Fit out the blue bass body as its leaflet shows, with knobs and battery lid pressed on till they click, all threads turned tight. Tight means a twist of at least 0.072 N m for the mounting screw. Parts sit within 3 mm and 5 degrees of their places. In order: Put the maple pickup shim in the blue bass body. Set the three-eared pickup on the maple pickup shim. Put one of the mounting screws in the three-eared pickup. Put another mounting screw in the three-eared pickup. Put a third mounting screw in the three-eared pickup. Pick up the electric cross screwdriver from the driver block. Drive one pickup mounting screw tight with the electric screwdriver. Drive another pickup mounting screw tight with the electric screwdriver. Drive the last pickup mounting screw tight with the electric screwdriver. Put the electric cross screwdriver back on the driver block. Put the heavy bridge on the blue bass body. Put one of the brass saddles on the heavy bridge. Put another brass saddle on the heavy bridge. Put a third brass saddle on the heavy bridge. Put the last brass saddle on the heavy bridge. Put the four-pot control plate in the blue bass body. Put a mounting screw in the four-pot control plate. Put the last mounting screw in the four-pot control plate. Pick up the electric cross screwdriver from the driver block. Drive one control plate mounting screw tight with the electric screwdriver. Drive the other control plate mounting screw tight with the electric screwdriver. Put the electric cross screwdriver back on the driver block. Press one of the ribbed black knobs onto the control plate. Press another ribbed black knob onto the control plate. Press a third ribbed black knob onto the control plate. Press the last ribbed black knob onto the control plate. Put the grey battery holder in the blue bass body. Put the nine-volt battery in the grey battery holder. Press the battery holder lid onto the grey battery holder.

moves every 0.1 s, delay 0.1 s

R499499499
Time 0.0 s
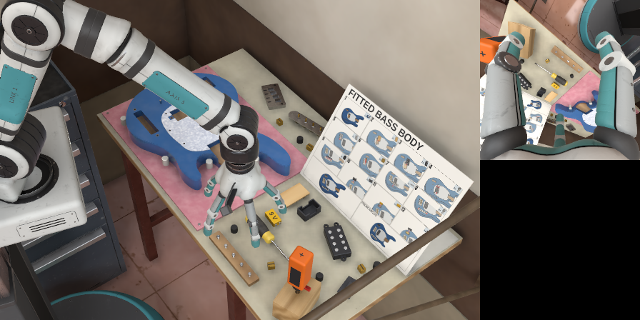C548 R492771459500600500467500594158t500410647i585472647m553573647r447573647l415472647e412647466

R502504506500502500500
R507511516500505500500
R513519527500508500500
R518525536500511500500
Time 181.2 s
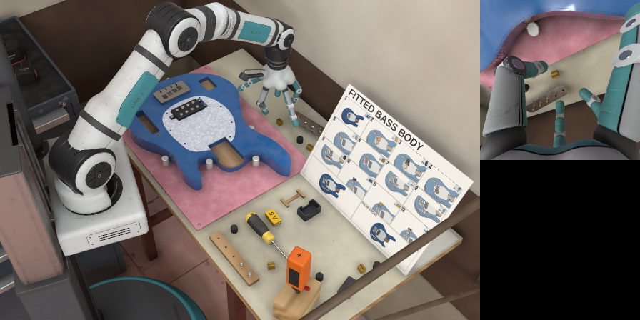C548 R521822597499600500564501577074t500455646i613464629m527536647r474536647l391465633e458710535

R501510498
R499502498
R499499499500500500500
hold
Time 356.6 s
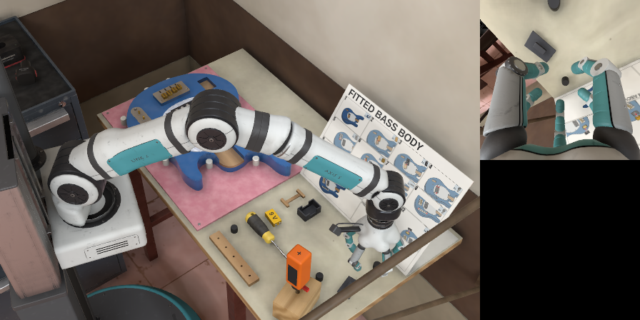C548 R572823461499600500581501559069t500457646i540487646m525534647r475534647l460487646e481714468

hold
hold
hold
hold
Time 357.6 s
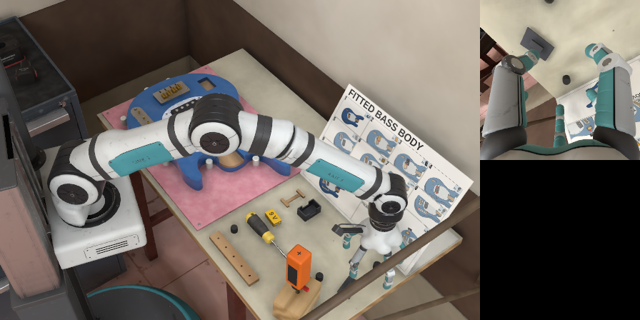C548 R572823461500600500581500558137t500423650i589471645m544561650r456561650l411471645e481715468

Rt500486496i519494489l481494489
Rt500493498i511497491l489496491
Rt500497499
hold
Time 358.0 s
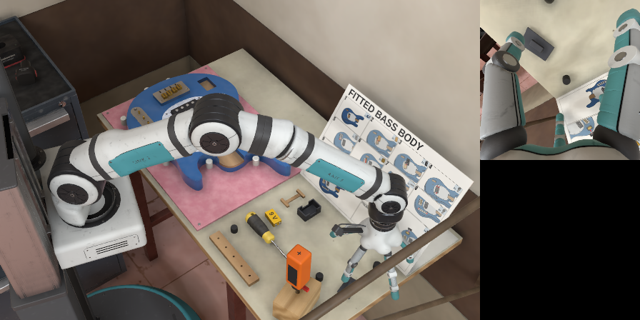C548 R572823461500600500581500558158t500409646i610464631m552572647r448572647l389464631e481715468

Rt500508501m497496500r503496500
Rt500530507m488483505r512483505l499500499
Rt500533507m488483505r512483505
Rt500533505m488483504r512483504
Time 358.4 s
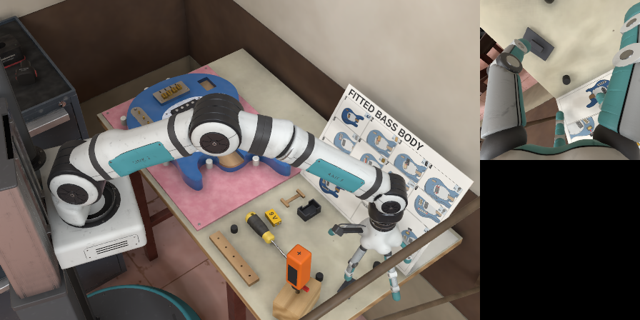C548 R572823461500600500581500558120t500438653i613464629m542558651r458558651l387463629e481715468

Rt500533500m488483502r512483502
Rt500529497m488483501r512483501
Rt500521495m488483499r512483499
Rt500514494m488483498r512483498
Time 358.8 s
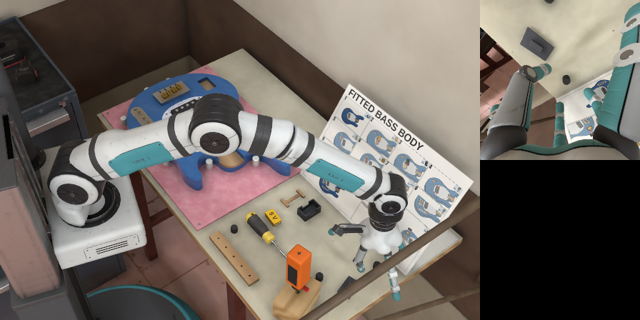C548 R572823461500600500581500558071t500470651i613464629m530540652r470540653l387463629e481715468

Rm488484497r512484497
Rm489485496r512484496
Rm491488496r509488496
Rm494492497
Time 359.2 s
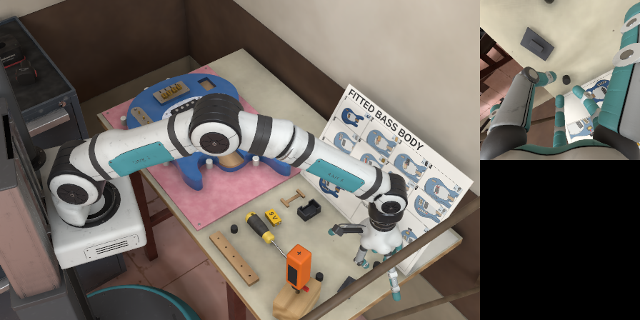C548 R572823461500600500581500558036t500477647i613464629m516522648r484522649l387463629e481715468

hold
R502501502
R507505506
R510508508
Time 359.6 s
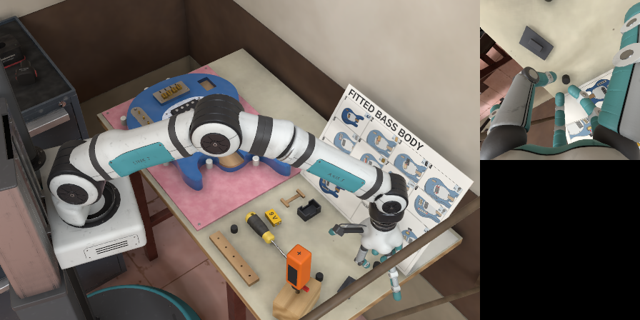C548 R574825463500600500581500558030t500477647i613464629m513518647r486519647l387463629e482717469

R511507508
R507504506
R502501502
R500499500
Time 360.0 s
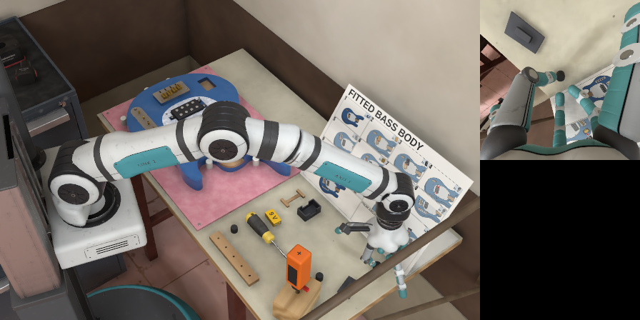C548 R577827465500600500581500558030t500477647i613464629m513518647r486519647l387463629e485721470

hold
hold
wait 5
R498509500
R498519500
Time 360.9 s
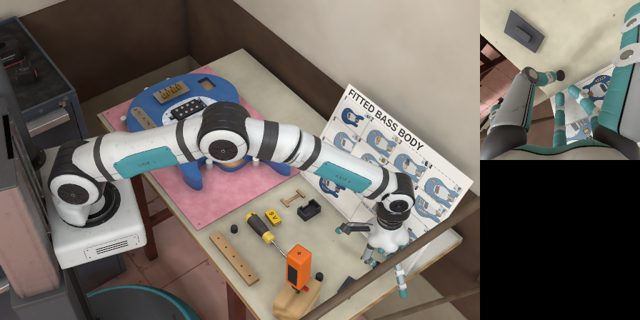C548 R577830465500600500581500558030t500477647i613464629m513518647r486519647l387463629e485722470

R498520501
R499514500
R499507500
R499501500
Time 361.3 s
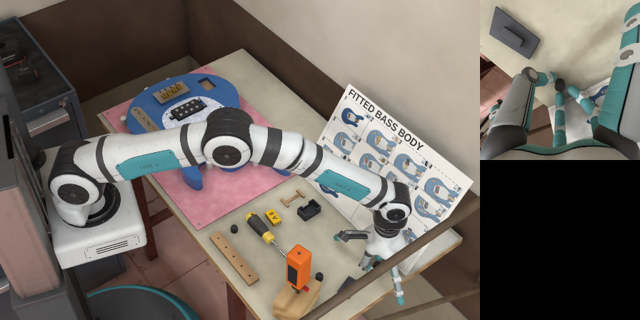C548 R577836465500600500581500558030t500477647i613464629m513518647r486519647l387463629e486726470

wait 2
Rt500502500m498498500r502498500
Rt500505500m497495500r504495500
Rt500505500m497495500
Rt500505500m496495500r504495500
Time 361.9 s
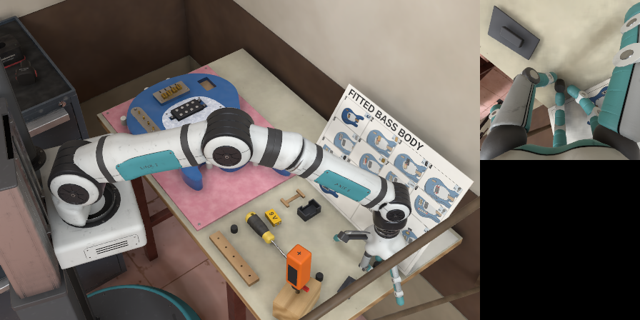C548 R577836465500600500581500558024t500480647i613464629m512516647r488516647l387463629e486726470

Rt500505499m496495499r504494499
Rt500505500m496495499r504494499
Rt500501499m499499499r501498499
Rt500505497i498500502m497496497r503496497l502501502
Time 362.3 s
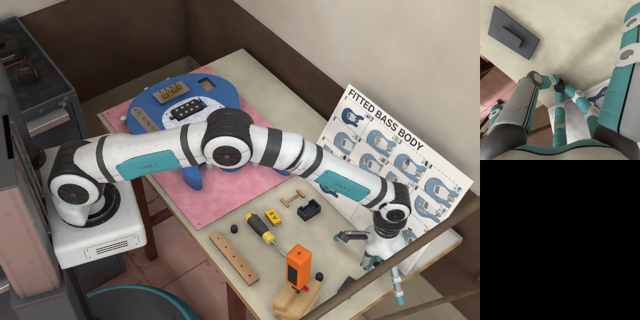C548 R577835465500600500581500558015t500484648i613464629m509512647r491512648l387463629e486726470

Rt500509494i495501504m495493495r505493495l506502505
Rt500512494i494502505m494492495r507492494
Rt500511494i494502505m494492495l506502505
Ri494502505l506502505
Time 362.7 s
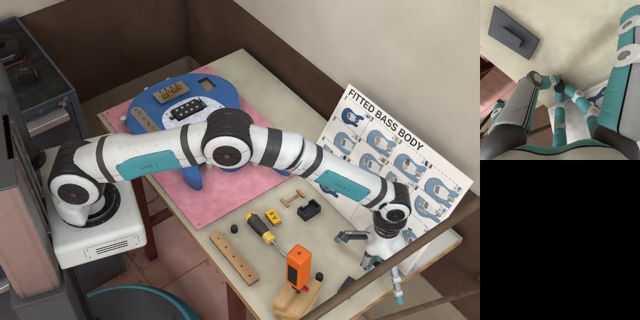C548 R577836465500600500581500558013t500485646i608465633m508511647r492511647l392465633e486726470

Ri494502505l506502505
Ri494502504l506502504
Ri494502504l506502504
R499497500i494502504l506502504
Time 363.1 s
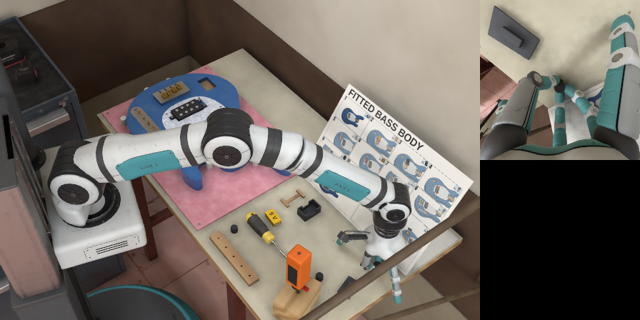C548 R577836465500600500581500558013t500485646i600467639m509511647r492511647l400468639e486726470

R496488502i493502504l507502504
R490479506i493502504l507502504
R476479517
R463484527i495502502l505502502
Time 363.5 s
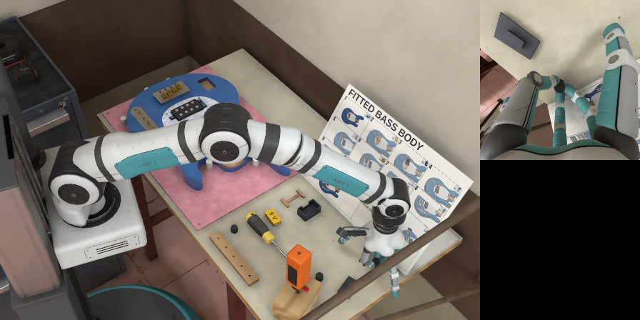C548 R574830467500600500581500558013t500485646i593469643m509511647r492511647l407470643e482717472

R456488532
R455491533501500500500
R455494533
R455494532
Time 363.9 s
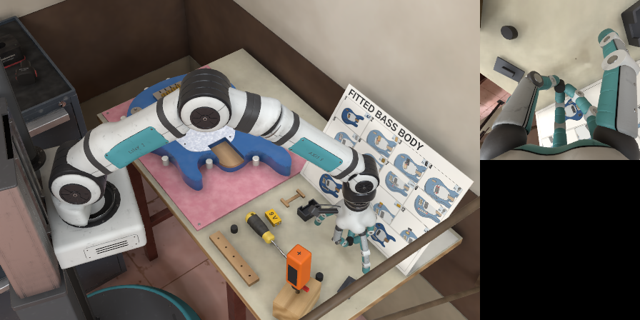C548 R555826481501600501581499558013t500485646i589471645m509511647r492511647l411471645e472700478

R455494532500500500500
R455494532
R454494532501500500500
R455494532
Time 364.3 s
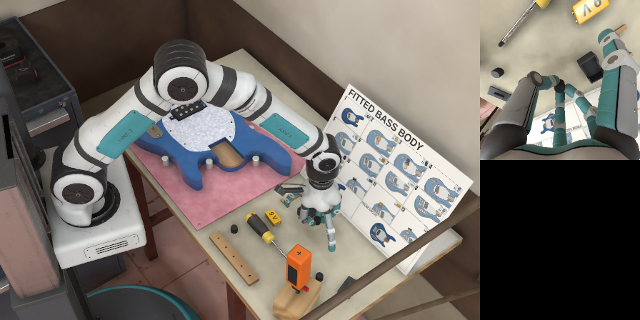C548 R535823496501600500581499558013t500485646i589471645m509511647r492511647l411471645e460689484

R455494532
R455495532
R455495532501500500500
R455494532
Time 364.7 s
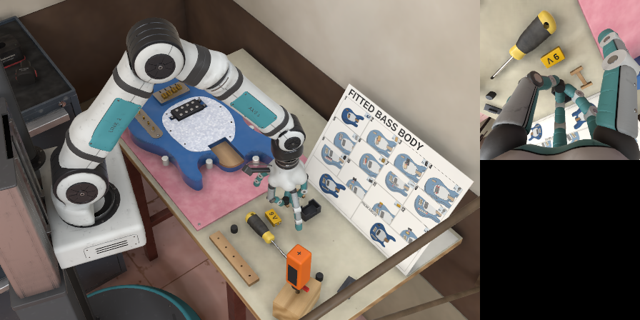C548 R513821512502600501581498558013t500485646i589471645m509511647r492511647l411471645e448682490

R455494532
R455494532
R456494532
R456494532502500500500
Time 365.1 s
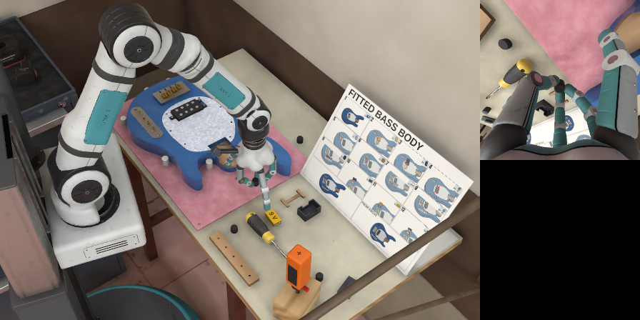C548 R494819527502600501581497558013t500485646i589471645m509511647r492511647l411471645e437677494

R455495531
R455495531
R455494532
R455494532
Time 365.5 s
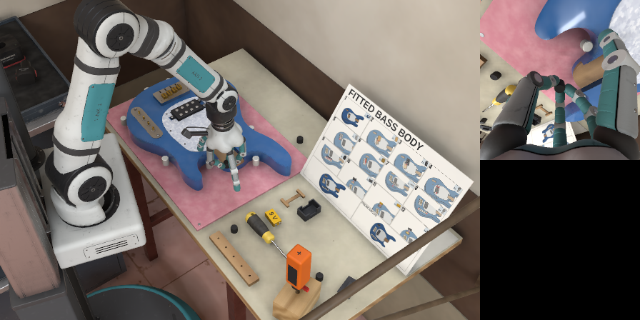C548 R474817542503600502581496558013t500485646i589471645m509511647r492511647l411471645e427674497

R455494532
R456494532
R456494532
R456494532502500500500
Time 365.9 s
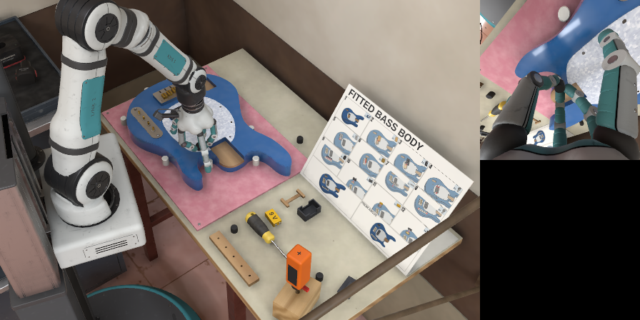C548 R457815554503600502581496558013t500485646i589471645m509511647r492511647l411471645e419673499

R455495533
R455495533
R457496532
R460499529
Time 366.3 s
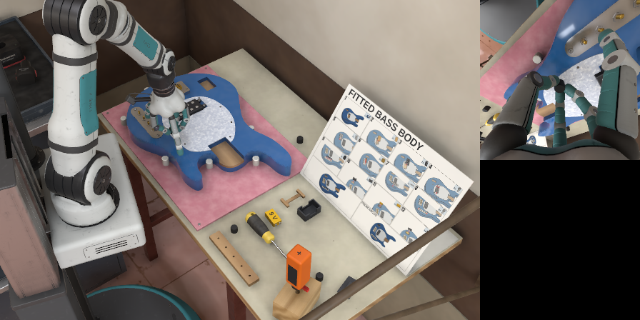C548 R437813569504600503582495558013t500485646i589471645m509511647r492511647l411471645e413674504

R470504522
R482507513
R493505506
hold
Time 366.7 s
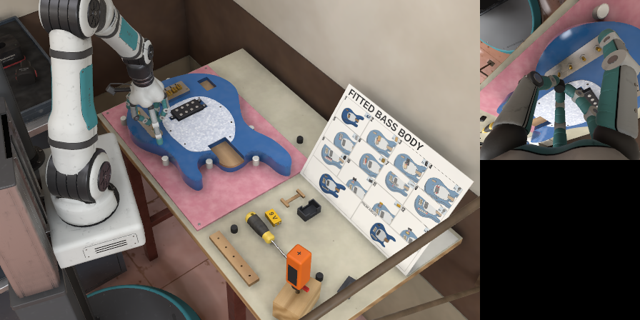C548 R426815577504600503582495558013t500485646i589471645m509511647r492511647l411471645e411676509

hold
hold
hold
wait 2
R501499498
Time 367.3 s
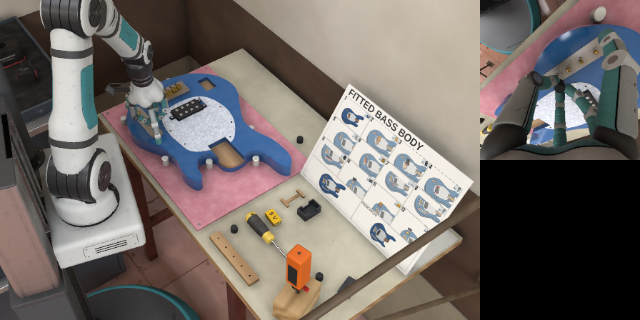C548 R426815577503600504581495558013t500485646i589471645m509511647r492511647l411471645e411676509

hold
hold
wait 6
R500505497500499501500
R499510496
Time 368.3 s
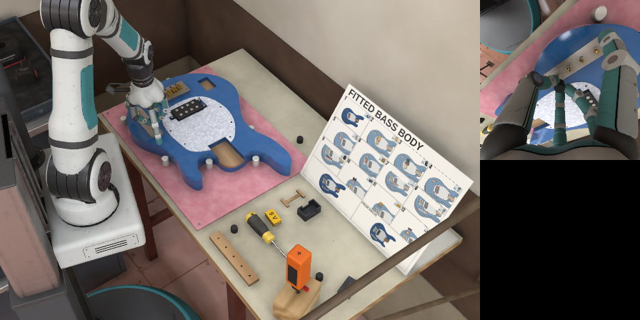C548 R426816577503600504581496558013t500485646i589471645m509511647r492511647l411471645e411676510

R499509497499500501500
R500505498
R500504498
R500503499
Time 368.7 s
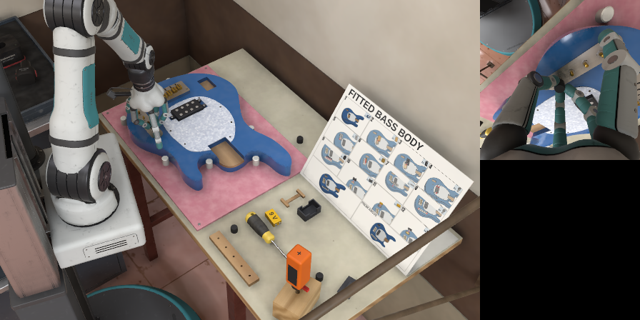C548 R426819576502600503581497558013t500485646i589471645m509511647r492511647l411471645e412677512

hold
hold
hold
R500502499
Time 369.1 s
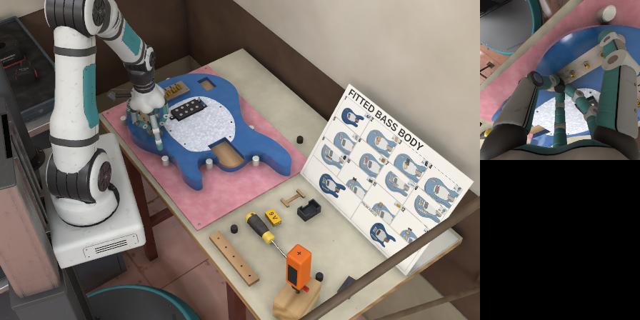C548 R426820576502600503581497558013t500485646i589471645m509511647r492511647l411471645e412677513

R500504499
R500503499
hold
hold
